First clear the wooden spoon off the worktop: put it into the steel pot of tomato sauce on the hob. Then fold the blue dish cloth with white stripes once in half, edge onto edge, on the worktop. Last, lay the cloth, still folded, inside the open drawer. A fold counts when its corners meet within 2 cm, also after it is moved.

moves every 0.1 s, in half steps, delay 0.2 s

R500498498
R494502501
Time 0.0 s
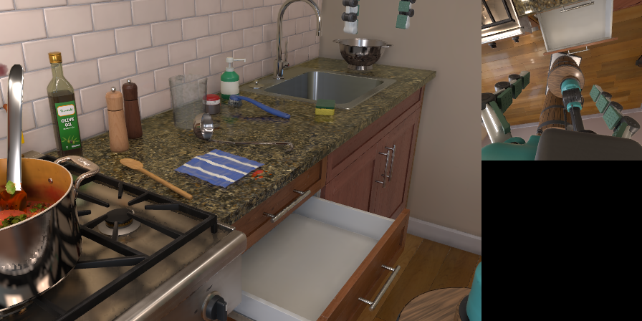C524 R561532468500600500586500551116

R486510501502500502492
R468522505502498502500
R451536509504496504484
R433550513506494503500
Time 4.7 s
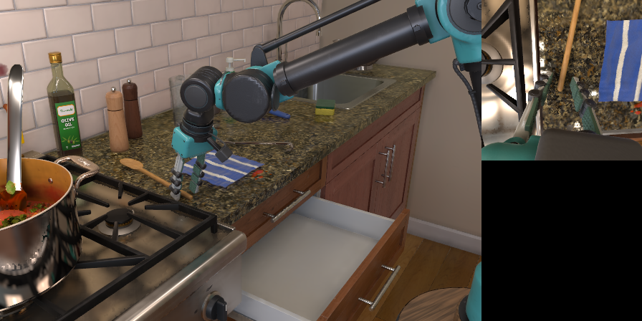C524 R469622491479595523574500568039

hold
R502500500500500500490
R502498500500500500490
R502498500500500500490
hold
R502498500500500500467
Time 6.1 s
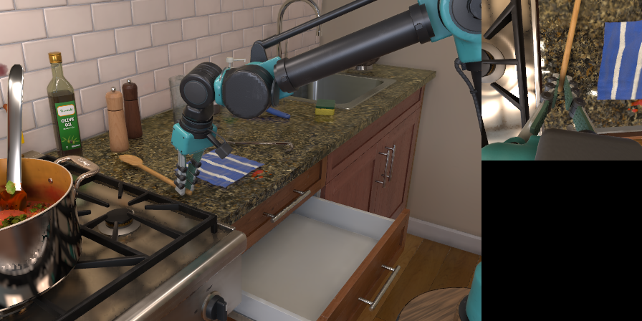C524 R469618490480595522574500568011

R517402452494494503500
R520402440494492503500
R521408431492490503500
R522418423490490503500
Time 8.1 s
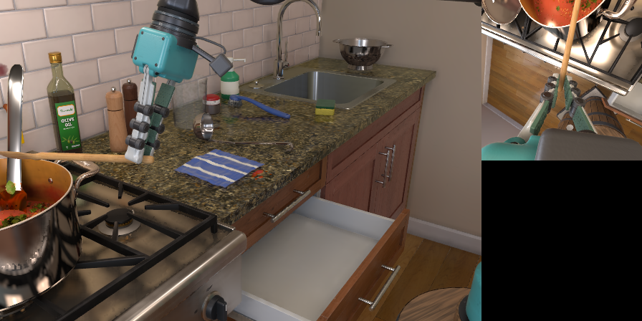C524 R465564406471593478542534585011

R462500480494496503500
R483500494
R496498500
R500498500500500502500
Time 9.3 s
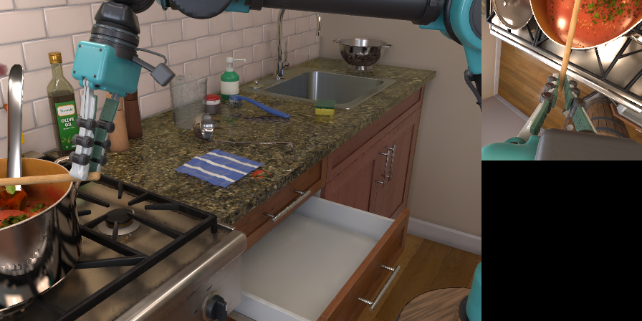C524 R446568400479592467540539583011

R467526512491500475500
R469526509492500477500
R475520509492500481500
R483512506495500486500
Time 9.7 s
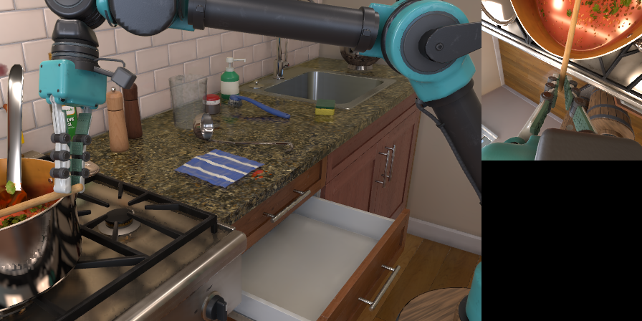C524 R438575402497592460547536580011

R494506503497500492500
hold
hold
R504500498502500500521
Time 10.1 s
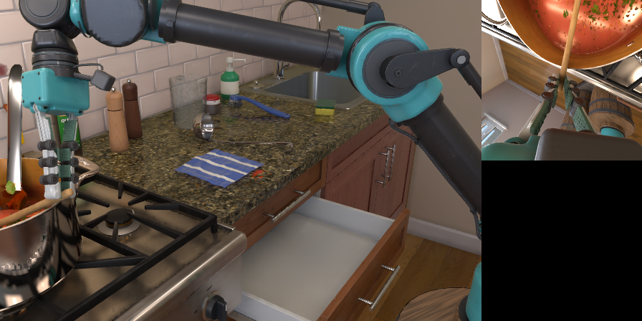C524 R435577404505590457550535579011

hold
hold
hold
hold
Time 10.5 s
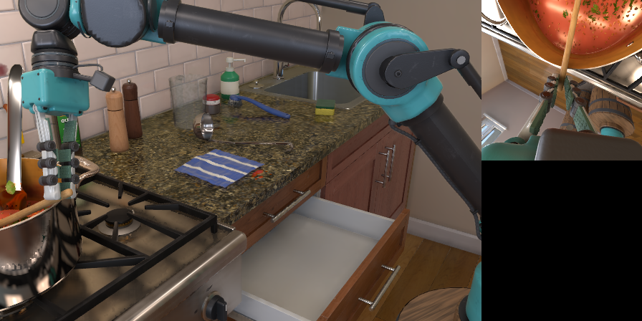C524 R435577403505590458550534579018

hold
hold
hold
hold
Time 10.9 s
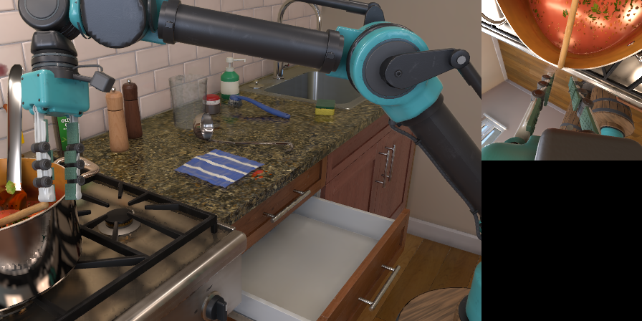C524 R435577403505590458550534579032

R502484504
R505470508
R506448517
R509436527
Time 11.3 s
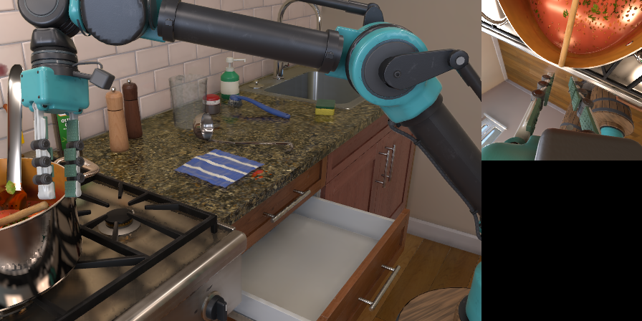C524 R435576404505590458550534579032

R515446545502500500500
R523466564506502501500
R529488585510502501500
R537500599512504501500
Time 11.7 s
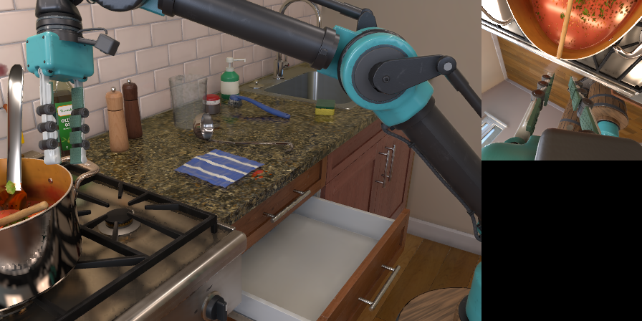C524 R437565411505591459550533580032

R537508605512504501500
R539506604512504501500
R537508605514502501500
R537510607514502501500
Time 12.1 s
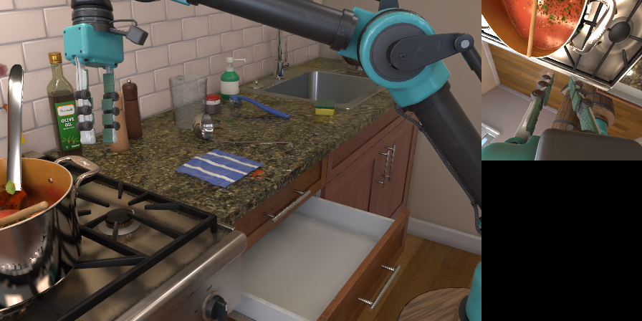C524 R444566432503594466552527581032

R537514605512502501500
R537518605512504501500
R537520603512504501500
R537522603512502501500
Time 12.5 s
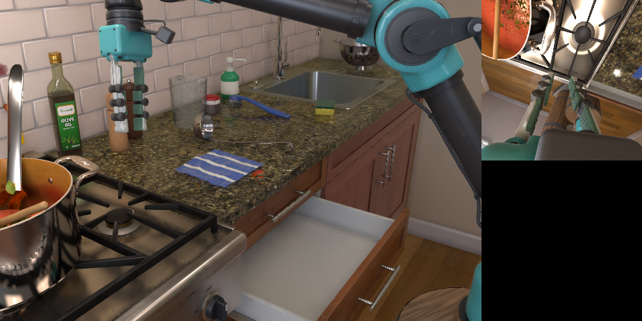C524 R452569455502597474554521582032

R537526601512502501500
R537528601512502501500
R537530601512502501500
R535534601510502499500
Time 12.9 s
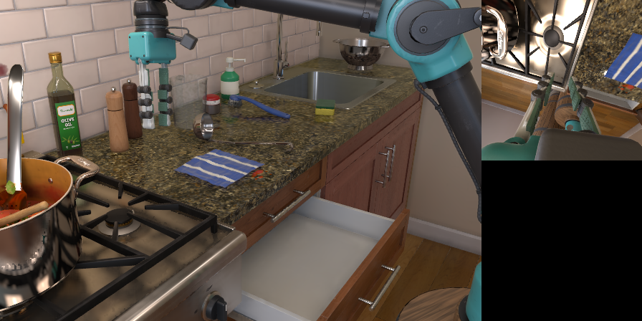C524 R459575477501598482556515582032

R535536599510502499500
R535536599510502501500
R537534599510502501500
R537534599510504501500
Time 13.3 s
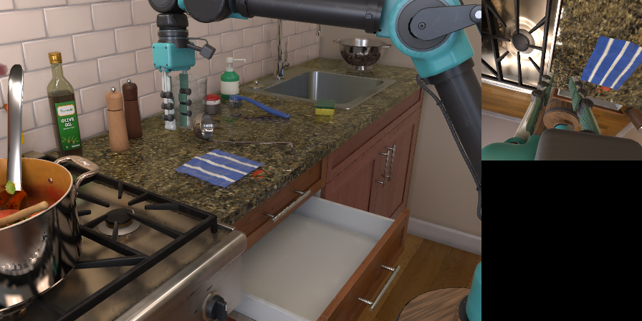C524 R467583498501599488557509582032

R534534597510504501500
R534534597510502501500
R534532591510502499500
R530528579508502499500
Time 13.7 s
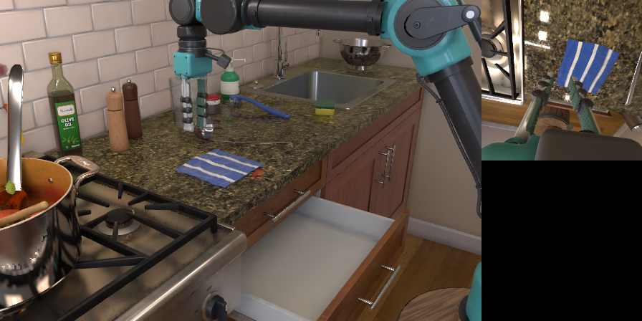C524 R474591520500600495559504581032

R520520558
R514510537504500500500
R508502515504500500500
hold
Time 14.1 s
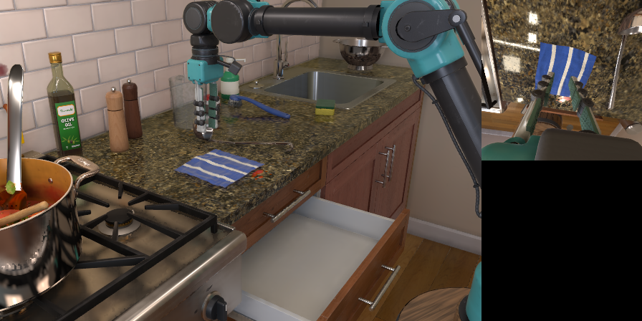C524 R479597535500600499559501581032

hold
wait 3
R500496496
hold
hold
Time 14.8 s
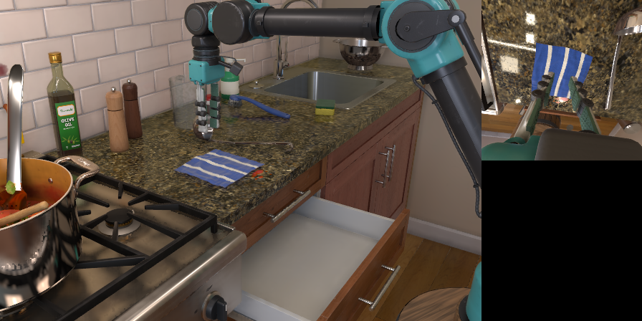C524 R480598536500600500559500580032

hold
R508510495500500500507
R513524491500500500526
R523546486500502500500
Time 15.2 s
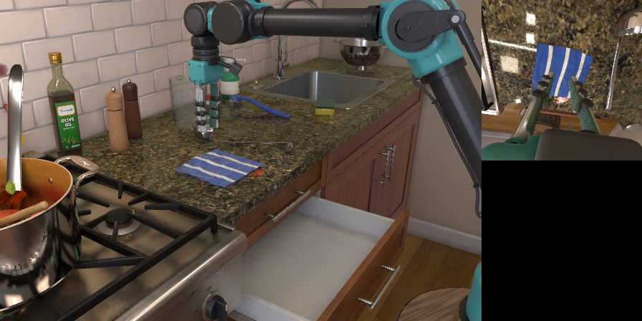C524 R480598536500600500559500580032

R528562481500502500536
R528568481
R522564484500500500516
R513554491
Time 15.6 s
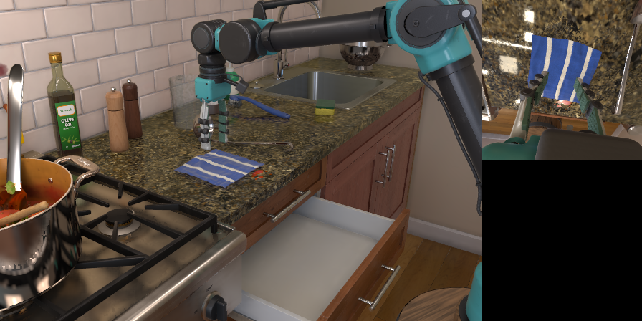C524 R484610533500600500560500580062

R508544495
R504532498
R502522498
R502510500
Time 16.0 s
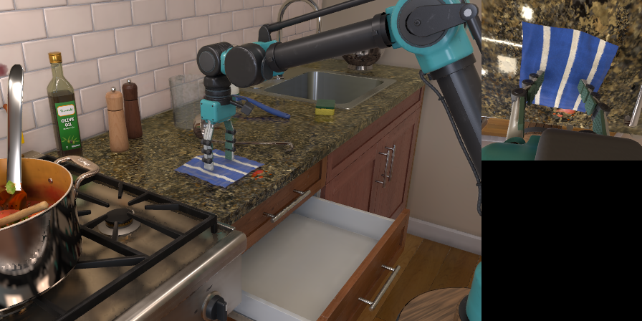C524 R487621531500600500560500580071

hold
R502500500
hold
R500500500500500500490
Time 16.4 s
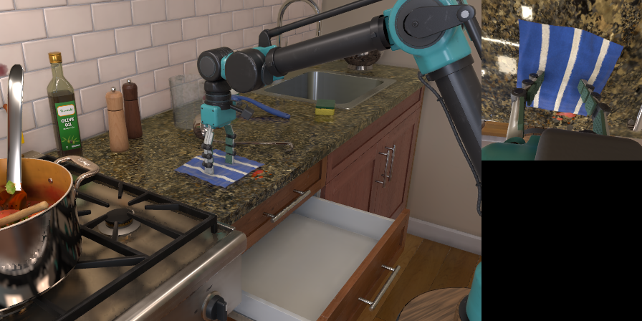C524 R487623531500600500560500580072

R500500500500500500490
R500500500500500500490
hold
R502500500500500500490
R502500500500500500490
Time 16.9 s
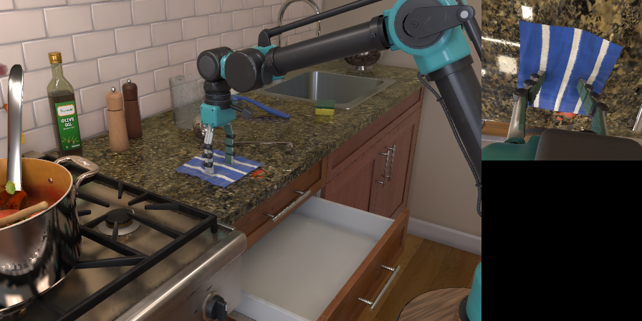C524 R486623531500600500560500580064

R500498500500500500490
R500498500502500500490
R502498498502500500490
R502500500500500500490
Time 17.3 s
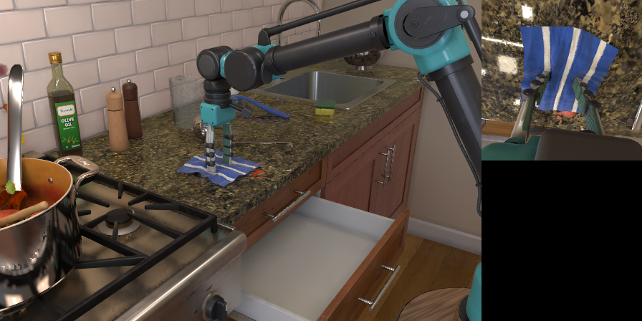C524 R486623531500600500560500580049

R500500502500500500490
R502502500500500500490
R504502498500500500490
R502502500500500500490
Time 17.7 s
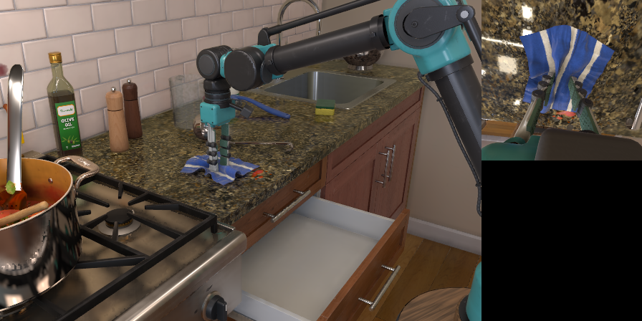C524 R486622531500600500560500580030

R500502500500500500490
R500500500500500500491
R500500500500500500494
hold
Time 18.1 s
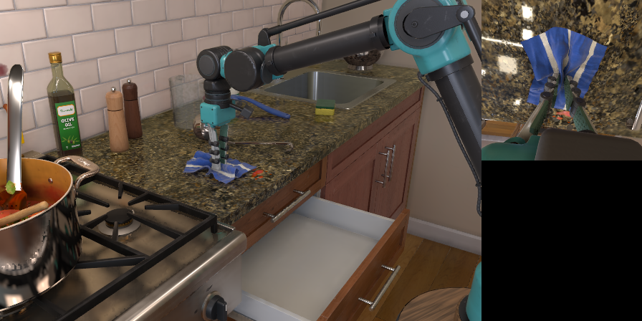C524 R486623531500600500560500580010

hold
R502496500502500500500
R502486502504502500500
R504472504508502495500
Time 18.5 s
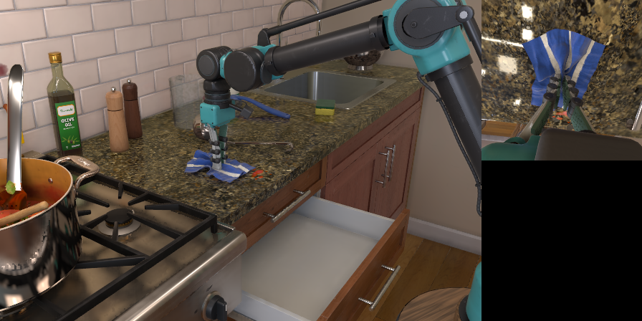C524 R486623531501600500560500580005

R507450505515502490495
R509436507521502486500
R511440509526502481500
R511452511528500477500
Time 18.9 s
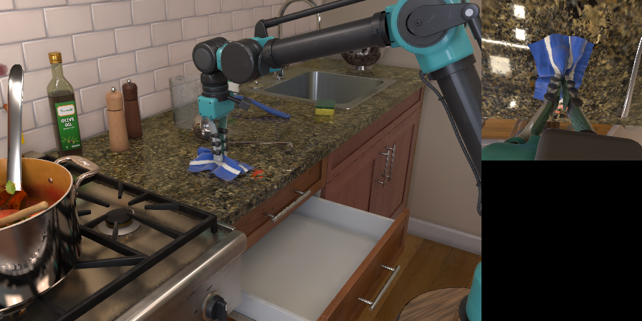C524 R487616532506600508561490579004

R509464509530500477500
R509472509532500477500
R509476509532500477500
R509476509530500477500
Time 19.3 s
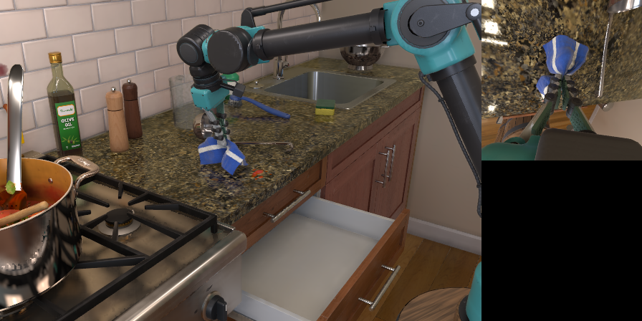C524 R489607535521594527558465574002

R509480507526500481500
R506484503521500486500
R504488502511500491500
hold
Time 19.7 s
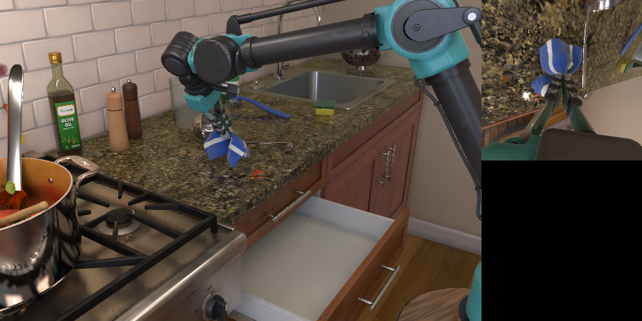C524 R490603537534583544551445566002

hold
hold
hold
hold
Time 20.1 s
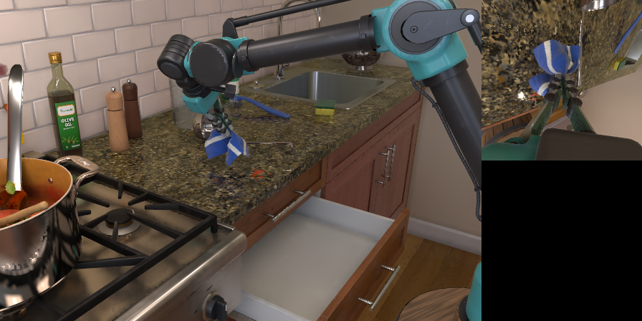C524 R490602537537580548549440563002

R504498502
hold
hold
hold
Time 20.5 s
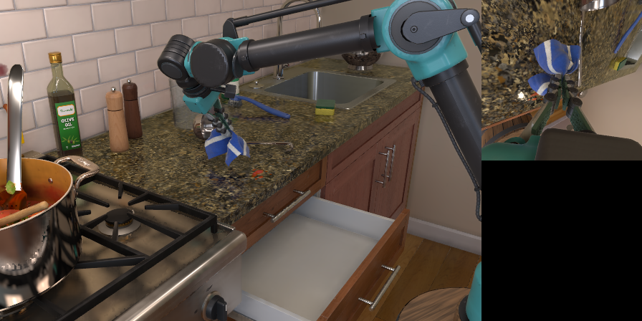C524 R491602537537580547549440563002

hold
hold
hold
hold
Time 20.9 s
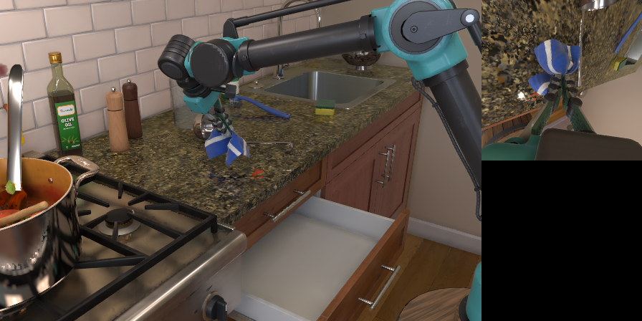C524 R491602537537580547549440563002

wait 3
R497498494494500505500
R493498487487500509500
R488498479480500516500
R485498473476500521500
R483500474474500521500
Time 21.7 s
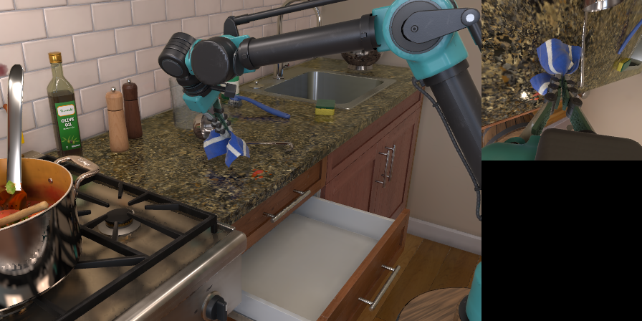C524 R490602536535583544551444565002

R483498474472500521500
R483498472472500521500
R483498472472500521500
R481498474472500523500
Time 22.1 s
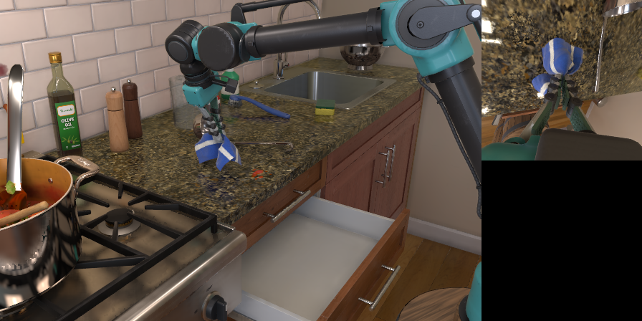C524 R486603530522594527558465574002

R481498474474500521500
R486498477478500518500
R490498483483500514500
R497496488491500507500
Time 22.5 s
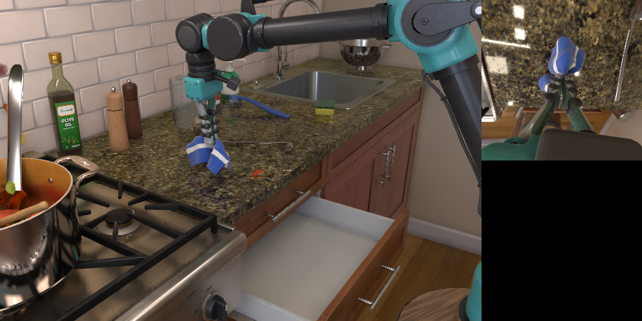C524 R481603525507599508561489578002

R499496494496500502500
hold
hold
hold
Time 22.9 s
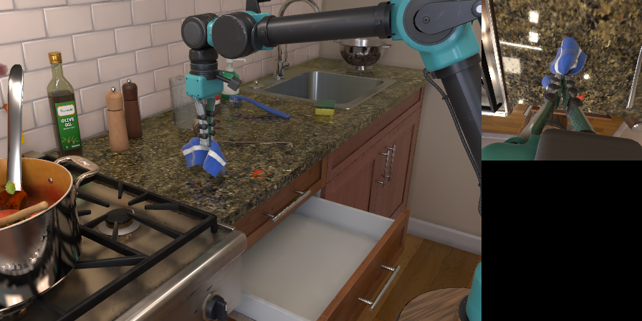C524 R479603522500600501562499579002

hold
R502508500
R502520500
R502528500
R502530500
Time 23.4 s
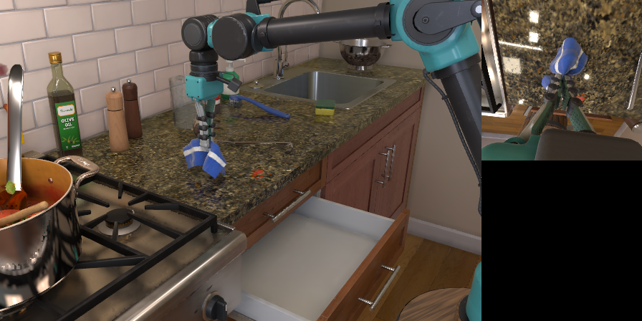C524 R479604522500600500562500579002

R504528500
R504522498
R502512498
hold
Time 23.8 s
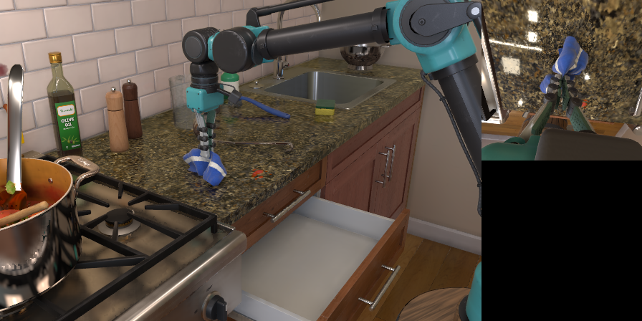C524 R479611522500600500562500579002

R502496500
hold
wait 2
R502504500
R502514500
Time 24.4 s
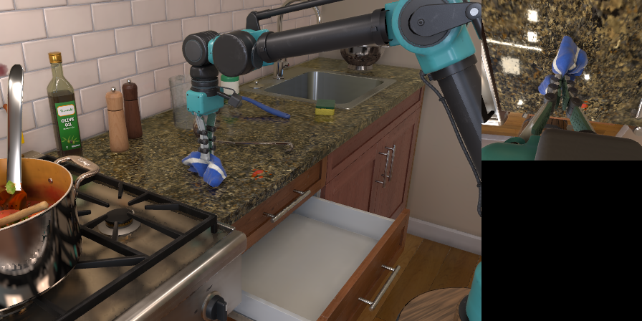C524 R479613522500600500562500579002

R502520500
R502524498
R502524498
R502524498
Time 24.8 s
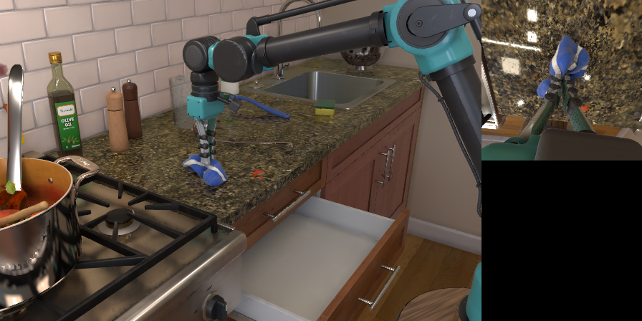C524 R480616522500600500562500579002

R502520500
R502516500
R502508500
hold
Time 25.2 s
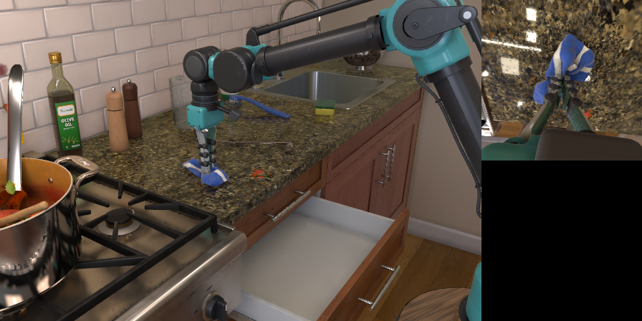C524 R479622522500600500562500579002

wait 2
R504504498500500500510
R504504498500500500523
hold
R500500500500500500533
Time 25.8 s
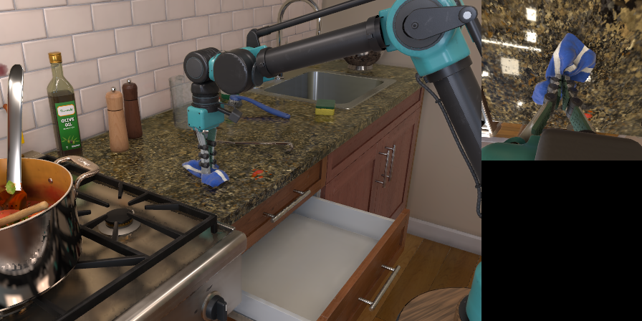C524 R480622522500600500562500579003

R502500500
R502500498500500500525
R502498500
R500498500500500500520
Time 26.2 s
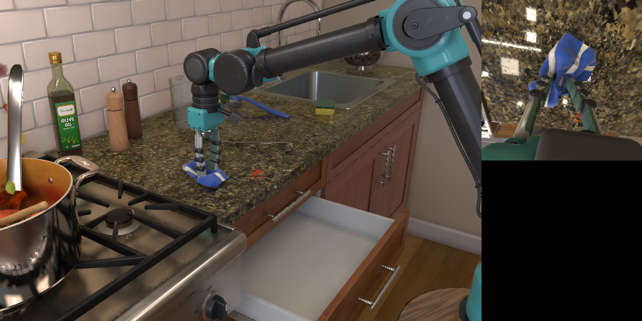C524 R480623522500600500562500579039

R502498500
R504498498500500500519
hold
R500498500500500500520
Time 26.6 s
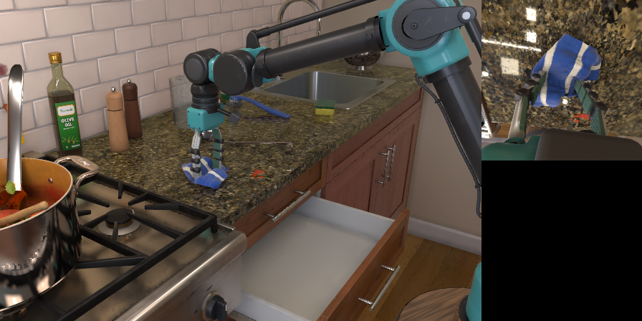C524 R480623522500600500562500579066

R502500500
R504502500
R502502500
R500504500
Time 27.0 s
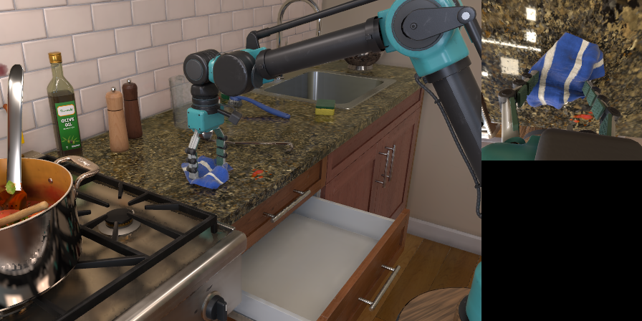C524 R480623522500600500562499579090

R502504498
R504502498
hold
R500500500
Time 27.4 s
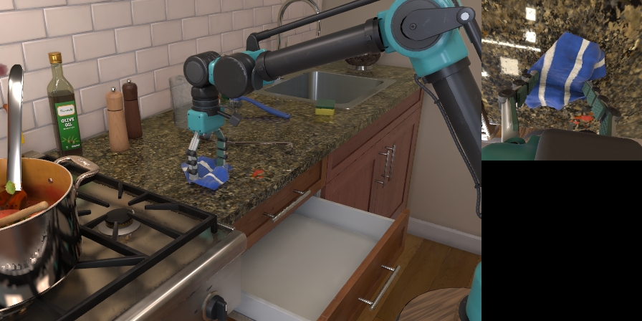C524 R480624522500600501562499579091

hold
hold
hold
R505502493500510500500
R509502489500520500500
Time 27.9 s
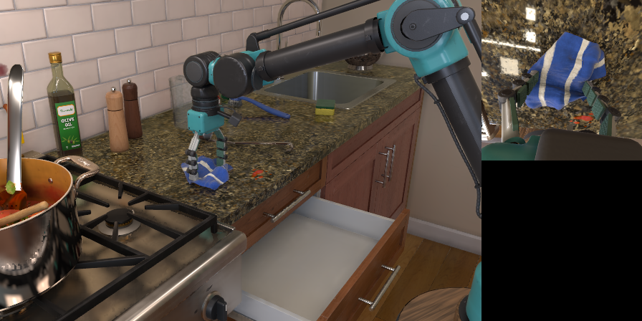C524 R480624522500600501562499579091

R512500483500530500500
R514500480498536500500
R516500478498538500500
R516500478500538500500
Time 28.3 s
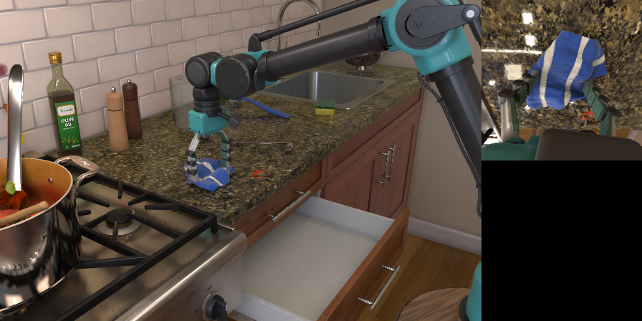C524 R481624520501600501571499570091

R514500478500538500500
R514500478500538500500
R514500480500538500500
R516500480500538500500
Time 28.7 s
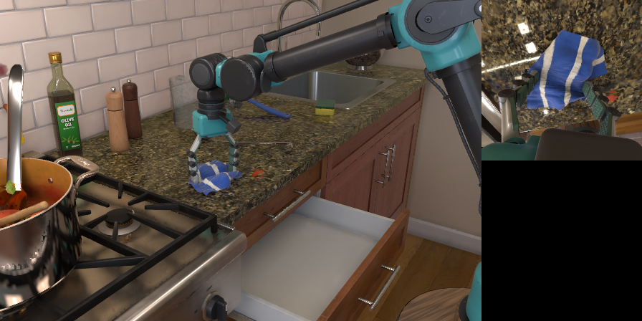C524 R484624516501600500590499544091

R516500480500540500500
R514500480500540500500
R514500480498538500500
R514500480498538500500
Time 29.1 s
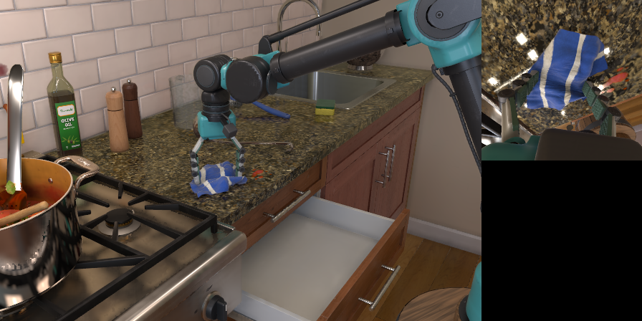C524 R487624512501600501598499517091

R514500480500538500500
R514500480500538500500
R516500478500540500500
R516500478500540500500
